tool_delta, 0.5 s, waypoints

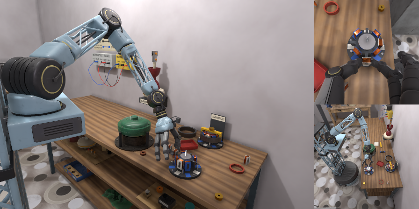R 103 502 869, 37 86 -35, -67 -2 -74, 20, tips 0 -23 175, 30 95 176, 0 20 178, -30 95 176. Base. Camera 583, 1 29 96, 100 -3 0

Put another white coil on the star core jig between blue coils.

R499500508500509500485t500513495i500500500m500479491r500500500 B500500500
